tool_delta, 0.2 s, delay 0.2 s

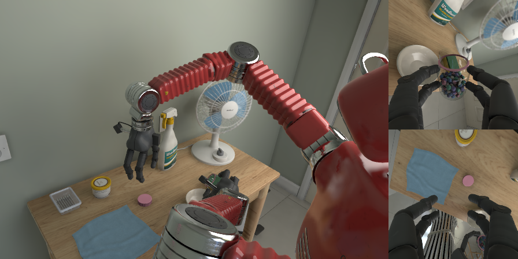R -109 512 668, 0 100 0, 31 0 95, 59, tips 18 -37 147, 18 37 147, -18 37 147, -18 -37 147. L 140 593 714, 0 47 88, 56 -73 39, 50, tips 19 33 146, 18 -33 146, -18 -34 146, -18 33 146. Camera 710, 5 47 88, 100 -10 0

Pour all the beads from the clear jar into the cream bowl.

R500500500500500500499t500500500i500500500m500500500r500500500 L470510511497486472485t500470490i500542483m500543483r500458483
